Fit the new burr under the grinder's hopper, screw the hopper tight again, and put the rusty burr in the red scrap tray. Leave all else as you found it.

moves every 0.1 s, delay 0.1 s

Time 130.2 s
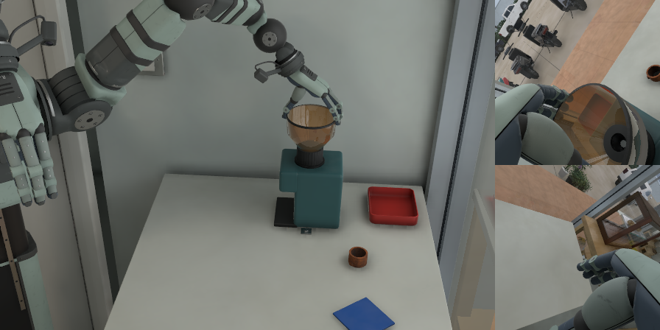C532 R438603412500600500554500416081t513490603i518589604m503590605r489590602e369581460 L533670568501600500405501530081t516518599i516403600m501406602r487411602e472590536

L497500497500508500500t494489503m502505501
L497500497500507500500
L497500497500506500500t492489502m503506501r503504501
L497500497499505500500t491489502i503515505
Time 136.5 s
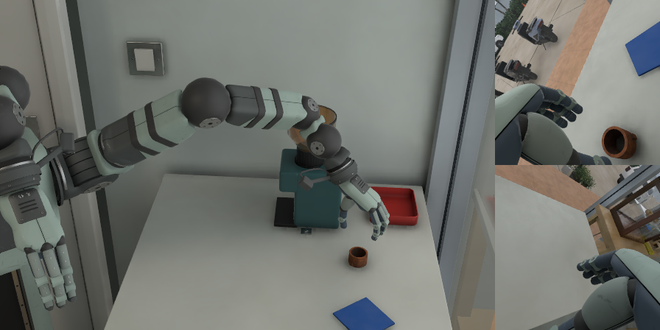C532 R438643412500600500554500416081t513490603i518589604m503590605r489590602e368619460 L556714524500600500415501553056t513495604i517426605m504427605r490425602e479639522

R498514501e508524505 L499513500e500519501
R498507501e506516504 L498507501e500512501
L498501501
hold
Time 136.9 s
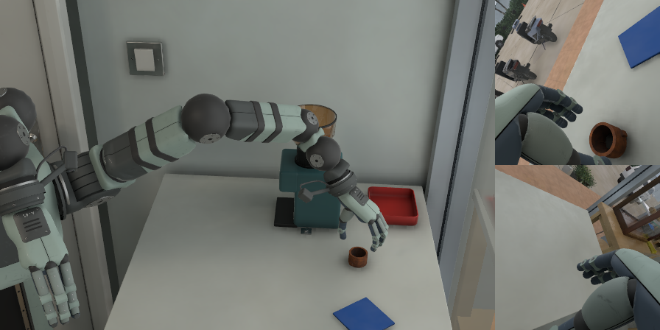C532 R438648412500600500554500416081t513490603i518589604m503590605r489590602e369626461 L556719524500600500415501553056t513495604i517426605m504427605r490425602e478644522

R497501500
hold
hold
L499501500500496500500t500499500i500501500r500501500
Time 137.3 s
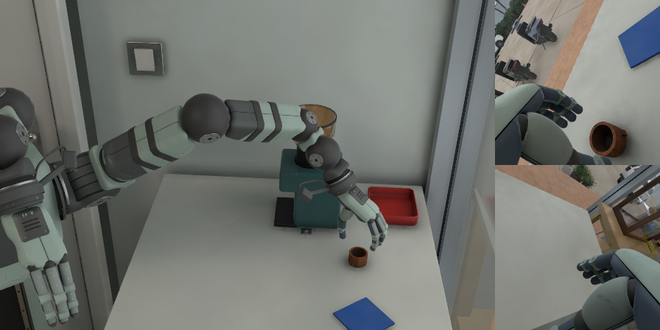C532 R438648412500600500554500416081t513490603i518589604m503590605r489590602e369625461 L556718524501600500415501553056t513495604i517426605m504427605r490425602e478644522

L499502500500491500500
L499505500500485500500
L500509500500481500500i500501500r500501500
L500514500501484500500
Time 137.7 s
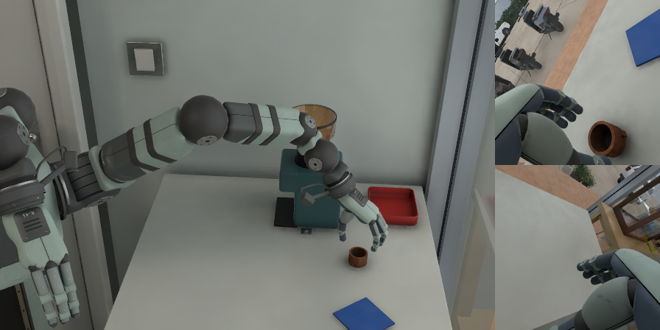C532 R438648412500600500554500416081t513490603i518589604m503590605r489590602e369625461 L556721524500600500408500538055t513495604i517427605m504427605r490426602e477644516

L500517500501491500500t500498500i500502500m500502500r500502500
L499514501500496500500t500494500i500505500m500505500r500505500
L499509501t500491500i500509500m500508500r500508500
Lt500489500i500511500m500510500r500510500
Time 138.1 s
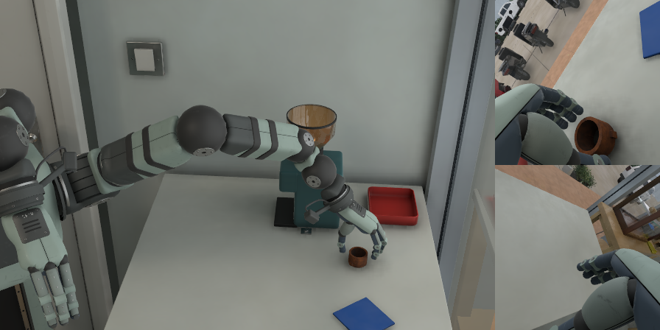C532 R438648412500600500554500416081t513490603i518589604m503590605r489590602e369625461 L557727524500600500404500527049t513492604i517430605m504430605r490429602e477646513

Lt500498500i500501500m499500500r500505500
Lt500494499i500503500m500501500r500505500
Lt500490499i500504500m500501500
Li500506499r500503500
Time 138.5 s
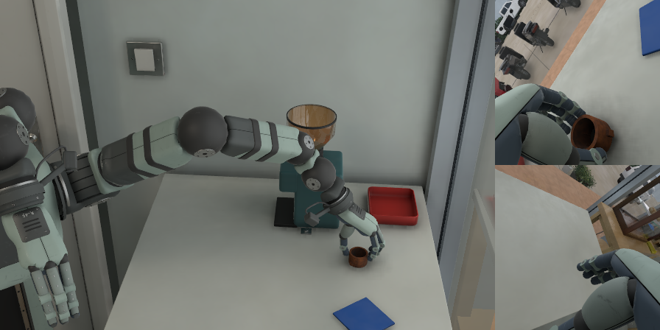C532 R438648412500600500554500416081t513490603i518589604m503590605r489590602e369625461 L557728524500600500404500527038t513485604i517436605m503434605r490437602e477646513

Lt500493499r500502500
Lt501494499i500506499
hold
L498498501t501491498i500508499m500504499r500503500
L498494501t501490498
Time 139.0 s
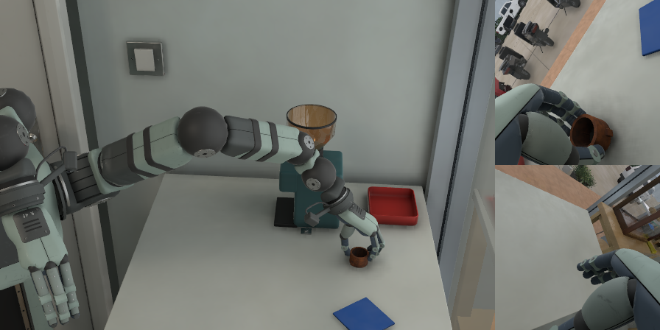C532 R438648412500600500554500416081t513490603i518589604m503590605r489590602e369625461 L557728524500600500404500527034t513483604i518437605m504436605r490440602e477646513

L499487501
L500477503500495498500i499508499
L502472508499488496500
L506476516499475493500
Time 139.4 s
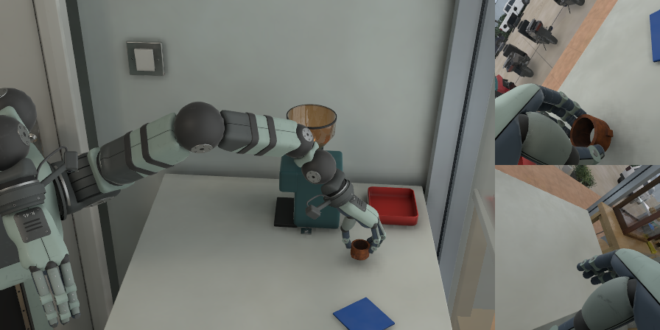C532 R438648412500600500554500416081t513490603i518589604m503590605r489590602e369625461 L558720526502600500402502519033t513483604i518437605m504436605r490443602e474642513

L511485523500464490500t501488498i500509499m500504500
L513493525502459489500t501487497i500509498
L514497526503458489500
L515499527505458489500t501486497i499510498m500505499r500501500e507530476
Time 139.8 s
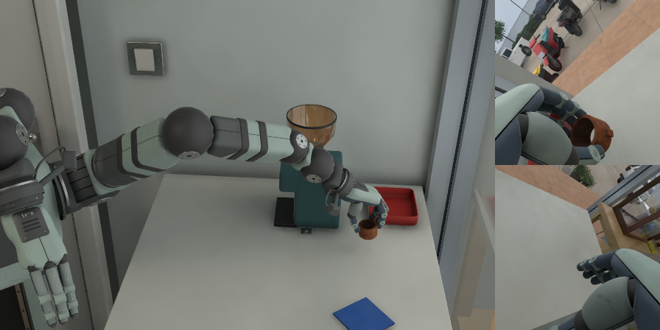C532 R438648412500600500554500416081t513490603i518589604m503590605r489590602e369625461 L563716534513599505405514471033t513483604i518437605m503437605r490443602e472643506

L516499529507458489500
L519499534510463488500
L523500540513469487500
L524501543514479489500
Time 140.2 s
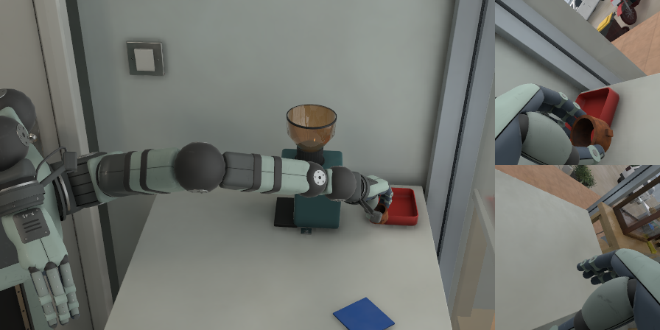C532 R438648412500600500554500416081t513490603i518589604m503590605r489590602e369626461 L573717551522593530443537426033t513483604i517437605m503437605r490443602e479662500

L523500542512489491500
L519498538507496495500
L515498531
L511498523
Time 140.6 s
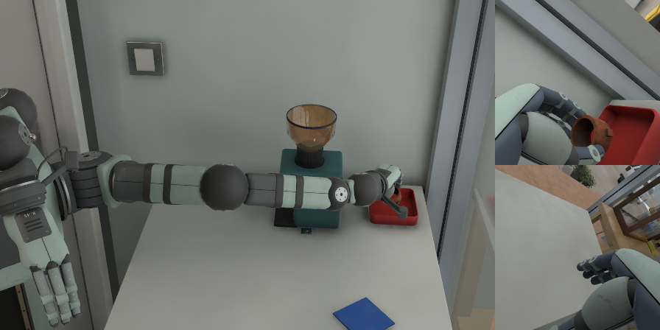C532 R438648412500600500554500416081t513490603i518589604m503590605r489590602e369625461 L582717566525587542454549426033t513483604i517437605m503437605r490443602e486673509

L507498515
L503499508
hold
hold
